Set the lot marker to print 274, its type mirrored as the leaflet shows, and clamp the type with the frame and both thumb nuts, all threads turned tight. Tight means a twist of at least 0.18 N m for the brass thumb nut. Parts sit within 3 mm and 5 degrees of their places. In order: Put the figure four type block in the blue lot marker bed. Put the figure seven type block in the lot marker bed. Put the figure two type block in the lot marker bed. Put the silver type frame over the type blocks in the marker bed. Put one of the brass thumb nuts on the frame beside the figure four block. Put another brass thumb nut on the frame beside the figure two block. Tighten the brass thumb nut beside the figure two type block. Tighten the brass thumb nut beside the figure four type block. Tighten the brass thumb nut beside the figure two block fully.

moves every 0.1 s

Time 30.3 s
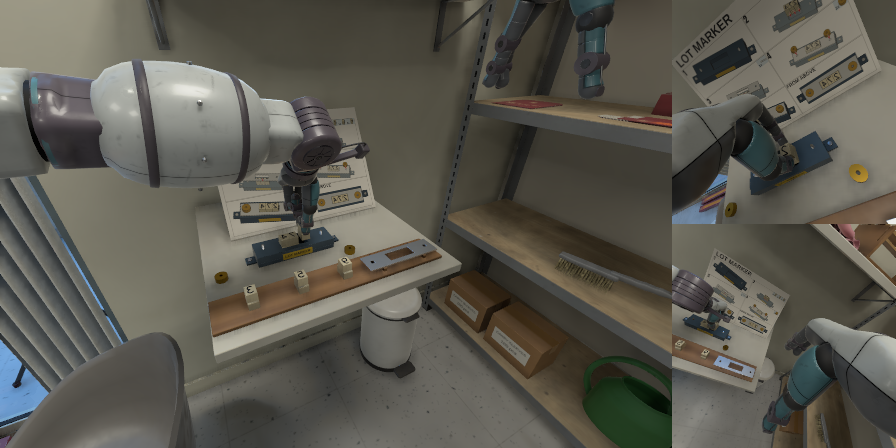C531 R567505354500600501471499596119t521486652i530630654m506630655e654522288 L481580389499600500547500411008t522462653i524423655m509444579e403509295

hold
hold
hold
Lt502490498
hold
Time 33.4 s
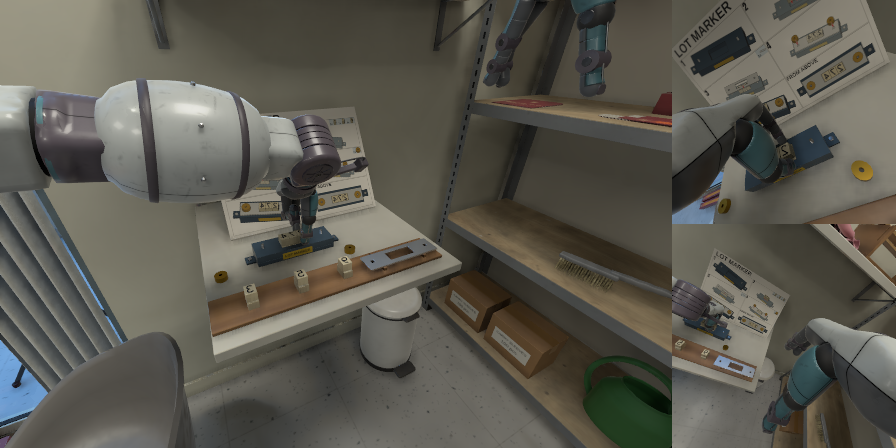C531 R567504353499600501471499596119t521486652i530630654m506630655e654522288 L479585388498600502549503413017t522468653i523416655m509446583e402512295

L500498500m499500508
L500490500t499500500m499499506e501491498
L502482500t500499500m500500503
L513476497m500499502
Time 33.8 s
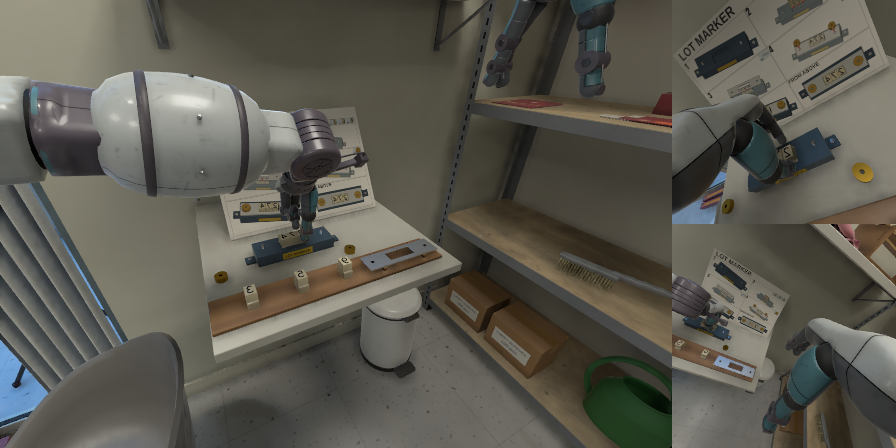C531 R567505354500600501471499596119t521486652i530630654m506630655e654522288 L480582388498600502549503413018t521469653i523415655m508446591e402510294

L527479494
L542487492499501499500m500499501e526490509
L551496491499502499500m500500501
L555501489499502500500
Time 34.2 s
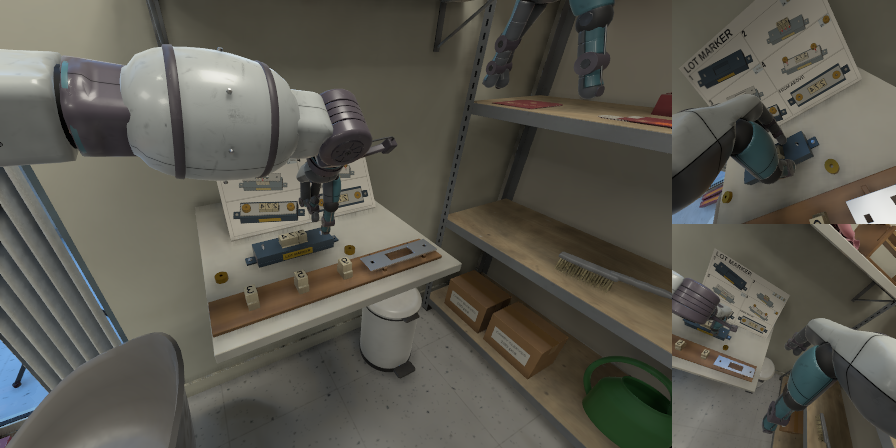C531 R567505354500600501471499596119t521486652i530630654m506630655e654522288 L494576385499600501548502412018t521469653i523415655m509445592e411507298

L555502489499502500500e539500514
L554501489500502500500e540497512
L553500489500502499500e540498511
L550500490500502499500e536506511
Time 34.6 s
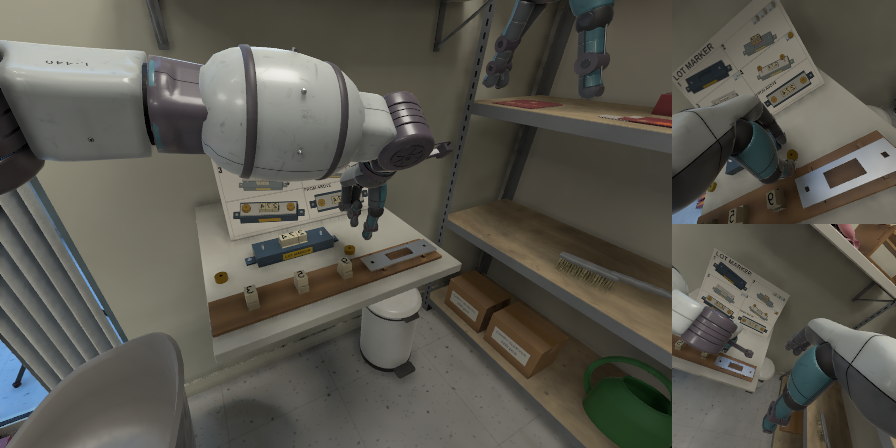C531 R567505354500600501471499596119t521486652i530630654m506630655e654522288 L516577381500600501546501411018t522469653i523415655m509446593e427506303

L544501491e529520512
Re500501500 L537503493499502500500e523530512
Re500501500 L530505494e519530510
L520507496e512521506
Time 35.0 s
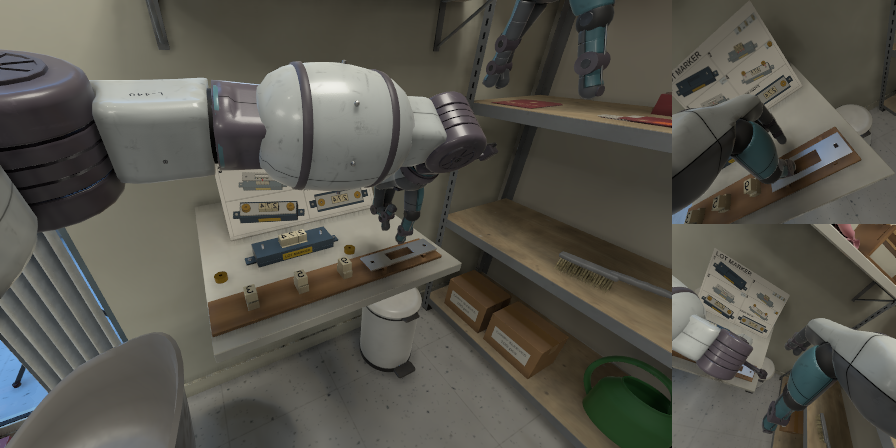C531 R567505353500600501471499596119t521486652i530630654m506630655e654522287 L532577377500600499544500410018t522469653i523415655m509446593e438515307

L512507497e508510503
L505505499
hold
hold
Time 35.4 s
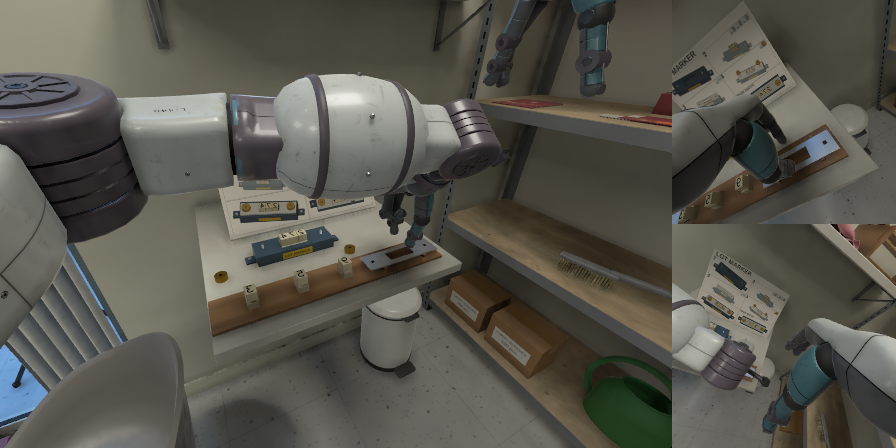C531 R567504353500600501471499596119t521486652i530630654m506630655e654522288 L535579377500600500544500410018t522469653i523415655m509446593e440518308

L500500500500500499500
hold
Lt500502501i499498501
Lt499511502i498487502
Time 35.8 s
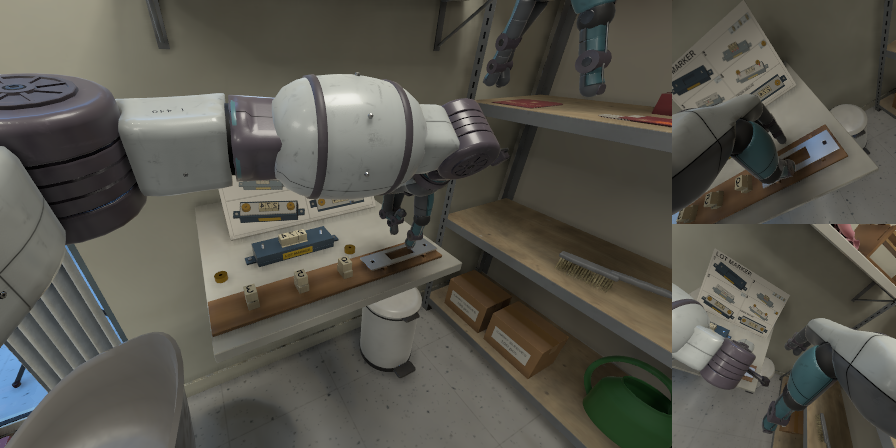C531 R567504353499600501471499596119t521486652i530630654m506630655e654522287 L535579376501600500544499410020t521470653i523413656m509446593e440518308

Lt499526502i498472501
Lt500533500i499467499
Lt501533497i500471496
Li501483496
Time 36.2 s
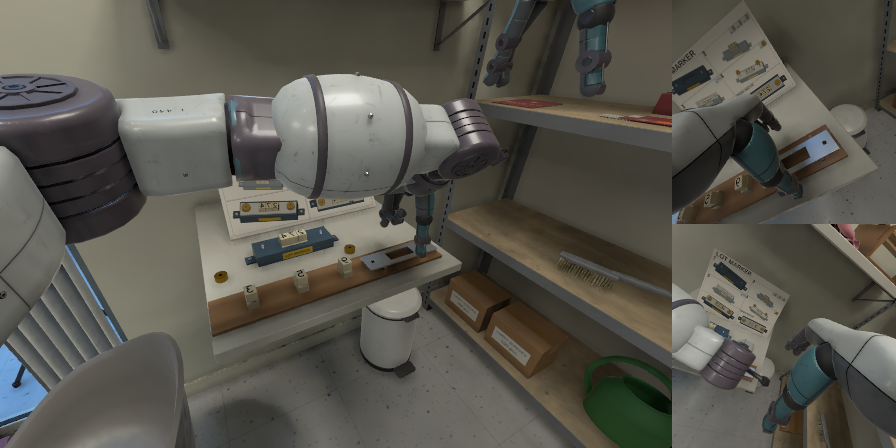C531 R567504353499600501471499596119t521486652i530630654m506630655e654522287 L535579376501600500544499410070t521503654i521378655m509446593e440518308

Lt501511498
Lt500504499
hold
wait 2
L500503500t500498501i500502501
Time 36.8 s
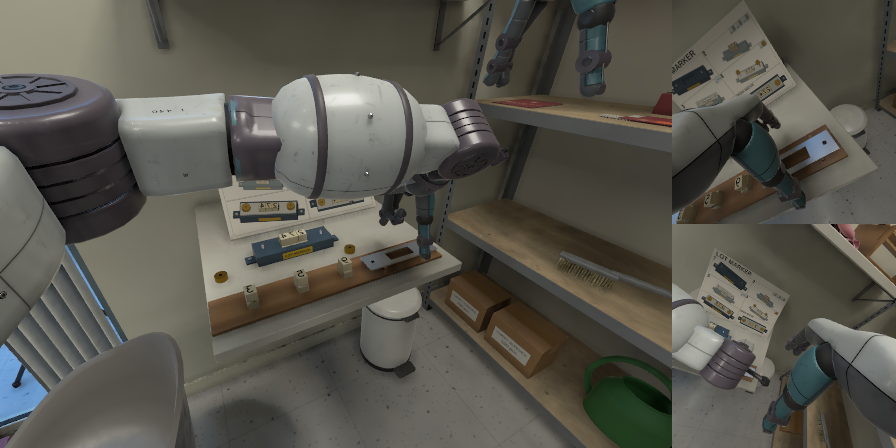C531 R567504353499600501471499596119t521486652i530630654m506630655e654522287 L535579376501600500544499410084t522514652i522373654m509446593e440518308

L500506500t500495501i500506501
L500508500t500492501i500509501
L500507500t500490501i500510500e500511502
L500507500t500488501i500510500e497517502
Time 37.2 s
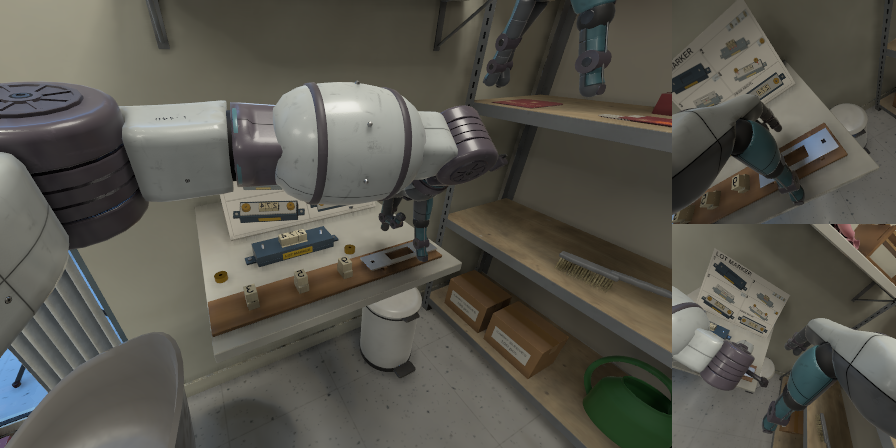C531 R567505354499600501471499596119t521486652i530630654m506630655e654522287 L535582377500600500544500410072t522507653i522383655m509446593e440520308

L500507500i500510500e497518502
L499508500i499510499e500512502
L500507500501501501500t500499498i500510493e500507501
L500507500t499495499i501510488e501505501
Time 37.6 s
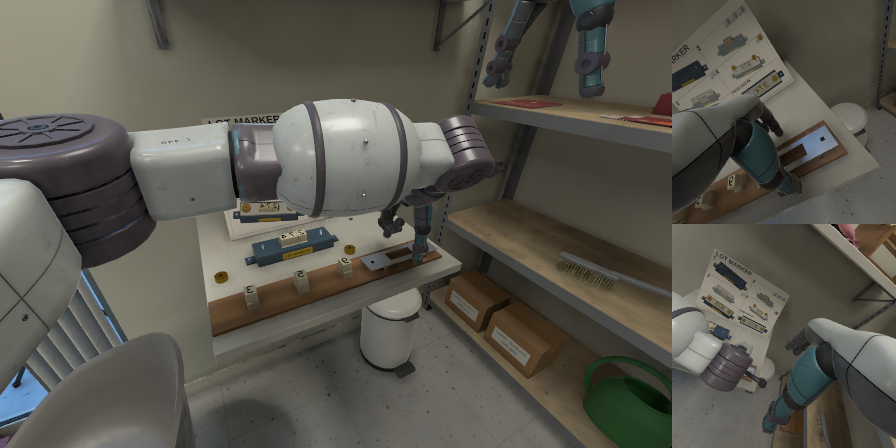C531 R567505354500600501471499596119t521486652i530630654m506630655e654522287 L535585377500600500544500410055t522497654i521397653m509446593e439526309

L500508499t500492499i503509484e499503500
L500508500t500491498i501504492
L500507500t500491492i501504493
L500507500t502489484
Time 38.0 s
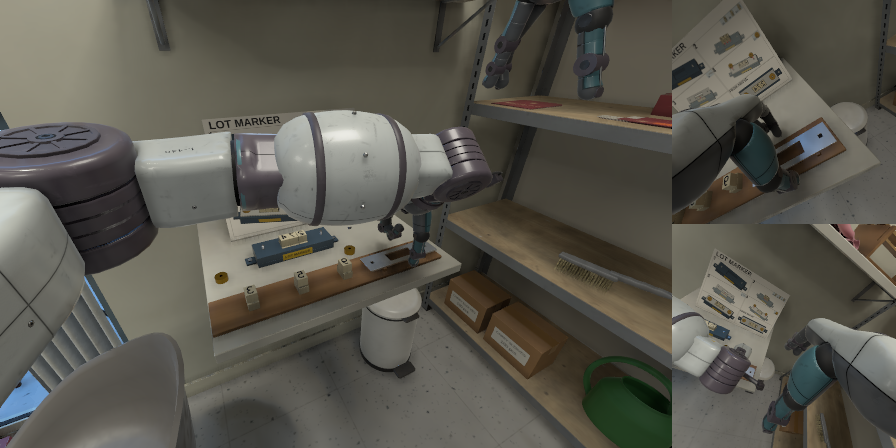C531 R567505354499600501471499596119t521486652i530630654m506630655e654522287 L535588377500600500543500410040t522486651i524406638m509446593e439528309

L500507500t502489484i500501499
L500507500t500494498i500502498m500500499
L500507500t499503504i500500499m500500501
L500507500t500499496m500500501
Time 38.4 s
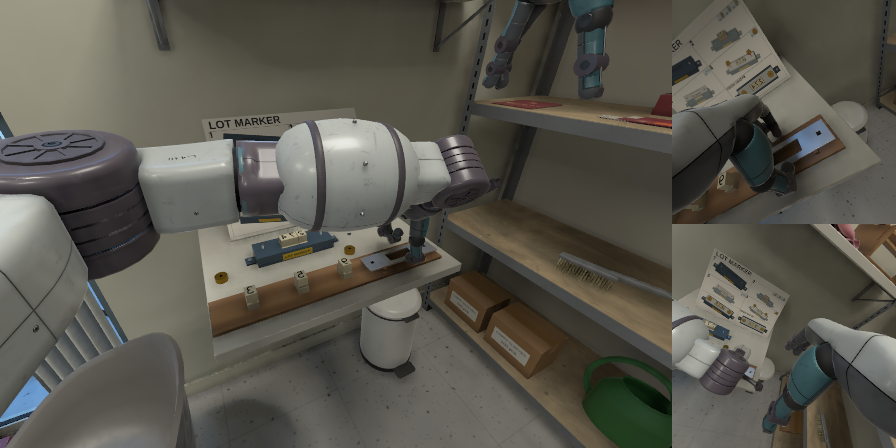C531 R567505354499600501471499596119t521486652i530630654m506630655e654522287 L535591377500600500543500410030t523478642i525409635m509446593e439529310

L500507500t501498495i500501500m500500499
L500505500t501500496i500499500m500500499
L500504500t500500498i500499500
Lt500500497i500499500m500500501
